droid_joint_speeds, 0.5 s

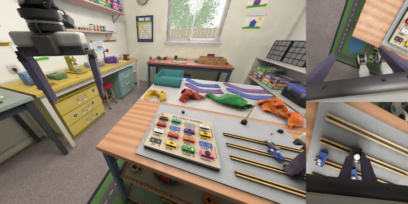R joints 88 118 -83 118 -87 94 -164, 218 -545 34, 0 1 -100, 29 96 1, 20. L joints 139 20 -121 70 -44 97 -139, 487 147 277, 0 0 -100, 0 -100 0, 128. Torso joints 199. Base. Camera 157 -20 430, 83 -19 -53, -22 -97 0

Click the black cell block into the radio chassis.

[0.07, -0.03, 0.08, -0.01, 0.03, 0.14, 0.05, 1.00, 0.00, 0.00, 0.00, 0.00, 0.00, 0.00, 0.00, 0.00, 0.001, 0.000, 0.000, 0.000]
